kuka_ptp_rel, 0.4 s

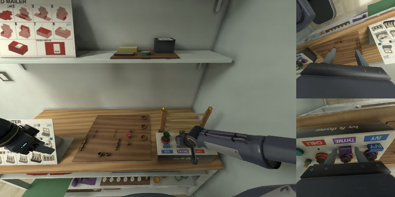R joints 1 7 7 132 -47 30 41, 380 -214 133, 34 0 -94, 0 100 0, 58. L joints 20 -19 -11 101 -8 79 -59, 273 418 323, 23 -11 -97, 42 91 0, 63. Torso joints 550. Base. Camera 59 -1 720, 81 -1 -59, -1 -100 0

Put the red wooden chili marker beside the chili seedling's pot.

R: PTP_REL {A1 -3.77, A2 -4.74, A3 4.29, A4 -1.79, A5 7.69, A6 9.62, A7 -0.94}
L: PTP_REL {A1 -0.01, A2 0.08, A3 0.01, A4 -0.05, A5 0.01, A6 -0.01, A7 0.02}
